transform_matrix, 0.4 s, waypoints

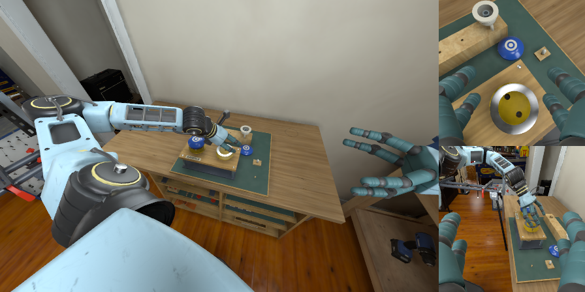R 444 -43 370, -30 94 -16, 95 32 8, 112, tips 19 -66 131, 19 66 131, -19 66 131, -19 -66 131. L 470 311 177, 63 -13 -76, -18 -98 2, 79, tips 19 47 131, 19 -48 131, -19 -47 131, -19 47 131. Camera 114 53 610, 52 45 -73, 65 -76 0
right matrix: -0.123 0.945 -0.303 0.444 0.133 0.318 0.939 -0.043 0.983 0.076 -0.165 0.370; gripper: 0.112; thumb: 0.019 -0.066 0.131; index: 0.019 0.066 0.131; middle: -0.019 0.066 0.131; ring: -0.019 -0.066 0.131
left matrix: 0.753 -0.178 0.634 0.470 -0.125 -0.984 -0.128 0.311 0.646 0.017 -0.763 0.177; gripper: 0.079; thumb: 0.019 0.047 0.131; index: 0.019 -0.048 0.131; middle: -0.019 -0.047 0.131; ring: -0.019 0.047 0.131

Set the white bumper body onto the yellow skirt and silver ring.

right matrix: -0.124 0.945 -0.302 0.445 0.132 0.318 0.939 -0.043 0.983 0.076 -0.164 0.370
left matrix: 0.667 -0.347 0.659 0.564 -0.237 -0.938 -0.253 0.321 0.706 0.012 -0.708 0.185; gripper: 0.068; thumb: 0.019 0.041 0.131; index: 0.019 -0.038 0.131; middle: -0.019 -0.038 0.131; ring: -0.019 0.038 0.131
